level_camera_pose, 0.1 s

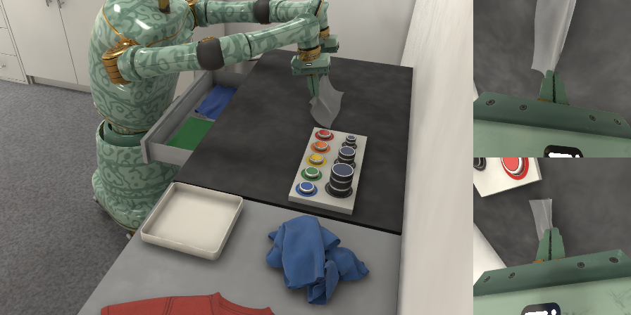R 244 684 1224, 21 97 -9, -92 23 32, 2. L 296 685 1371, 22 97 -7, -92 23 33, 2. Base. Camera 1553, 0 61 79, 100 0 0
R561671556521597491408523532002 L574671593522597493408523533002 B500500500

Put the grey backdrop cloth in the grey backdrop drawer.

R559665556519598492408520532000 L572665593520598493408521533000
